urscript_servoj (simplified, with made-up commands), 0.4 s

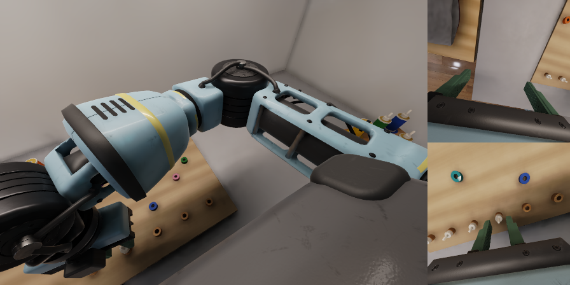R joints 122 -3 -88 106 -90 92 -65, 337 98 58, 0 1 -100, -11 -99 -1, 30. L joints 63 109 -20 115 -70 94 -163, 351 507 181, 0 0 -100, 0 -100 0, 110. Torso joints 324. Base. Head -30 50. Camera 207 -38 420, 56 -32 -77, -50 -87 0
right: servoj([2.1220, -0.0558, -1.5283, 1.8441, -1.5745, 1.6096, -1.1297])
right: rq_move(185)
left: servoj([1.1066, 1.9047, -0.3427, 1.9999, -1.2196, 1.6440, -2.8434])
left: rq_move(0)
set_torso([0.324])
set_base([0.000, 0.000, 0.0000])
set_head([-0.5230, 0.8742])

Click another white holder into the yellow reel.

right: servoj([2.0901, -0.0534, -1.5671, 1.8461, -1.6153, 1.5816, -1.1299])
set_head([-0.5220, 0.8740])
